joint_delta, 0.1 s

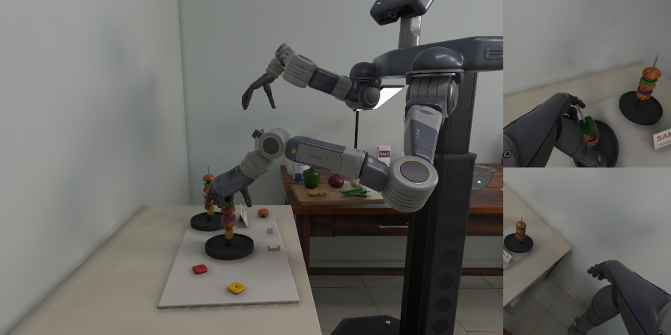R joints -18 108 68 100 -75 -103 -79, 451 -378 383, 0 0 -100, 100 0 0, 96, tips 15 -12 123, 21 106 124, 4 106 125, -13 107 122, -28 104 102. L joints 46 56 -70 82 55 -58 34, 610 157 142, 0 -42 -91, -100 0 0, 70, tips 16 11 123, 15 -103 124, 6 -44 74, -10 -40 62, -21 -40 56. Torso joints 601. Base. Camera 633 1039 441, -10 -97 -22, -99 11 -2

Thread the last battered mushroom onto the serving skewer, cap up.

Rt500500500 L500500500500500500500502t500501499i500497500m500500500r500501502l500500502 B500500500
